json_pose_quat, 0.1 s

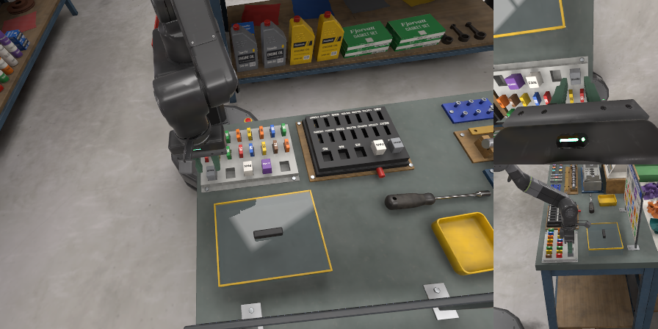R 588 13 61, 0 0 -100, -12 -99 0, 32. Base. Camera 926 81 588, -52 3 -86, 21 97 -9
{"arm": {"position": [0.588, 0.013, 0.061], "rotation": [0.001, 0.998, -0.061, -0.001], "gripper": 0.032}, "base": [0.000, 0.000, 0.000]}

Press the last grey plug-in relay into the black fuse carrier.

{}
